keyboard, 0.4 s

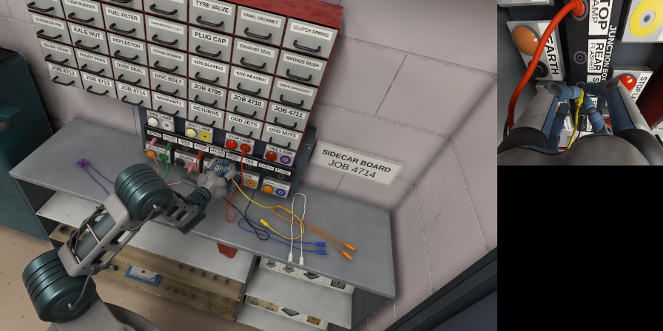R 43 806 791, 47 10 88, 66 -70 -27, 6, tips 0 -11 157, 21 0 158, 0 14 158, -46 0 164. Base. Camera 1644, 10 70 71, 99 -14 0

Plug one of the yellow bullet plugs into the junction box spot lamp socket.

> d2 w10 x6
